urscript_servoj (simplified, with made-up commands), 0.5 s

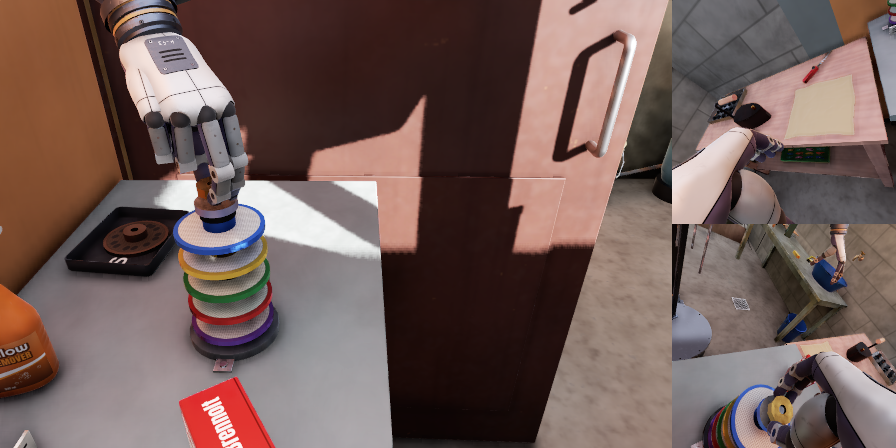R joints 40 46 -33 61 93 -91 -96, 533 -379 190, 0 2 -100, -9 100 2, 24, tips 14 27 124, 23 66 125, 6 67 125, -11 43 56, -22 42 51. L joints 3 24 -16 125 10 -85 26, 466 207 216, 0 0 -100, -100 0 0, 96, tips 15 12 123, 21 -106 124, 4 -106 125, -13 -107 122, -28 -104 102. Torso joints 895. Base. Camera 663 61 410, -45 -73 -52, -85 53 -1
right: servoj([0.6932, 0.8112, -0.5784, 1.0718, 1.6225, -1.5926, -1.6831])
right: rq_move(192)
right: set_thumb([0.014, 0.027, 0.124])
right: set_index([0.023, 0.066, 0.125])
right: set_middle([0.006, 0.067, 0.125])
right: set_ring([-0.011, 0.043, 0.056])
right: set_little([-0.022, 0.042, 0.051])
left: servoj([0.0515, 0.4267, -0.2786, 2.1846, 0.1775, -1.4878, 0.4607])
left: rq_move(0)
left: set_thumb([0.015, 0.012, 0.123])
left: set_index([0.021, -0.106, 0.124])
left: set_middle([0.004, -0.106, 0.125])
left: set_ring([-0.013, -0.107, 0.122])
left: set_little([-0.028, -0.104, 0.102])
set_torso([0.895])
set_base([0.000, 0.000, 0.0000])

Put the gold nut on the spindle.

right: servoj([0.5323, 0.8868, -0.4818, 1.2565, 1.6247, -1.3554, -1.3497])
right: rq_move(232)
right: set_thumb([0.017, 0.050, 0.117])
right: set_index([0.022, 0.057, 0.123])
right: set_middle([0.006, 0.057, 0.121])
right: set_ring([-0.011, 0.043, 0.055])
right: set_little([-0.021, 0.041, 0.051])
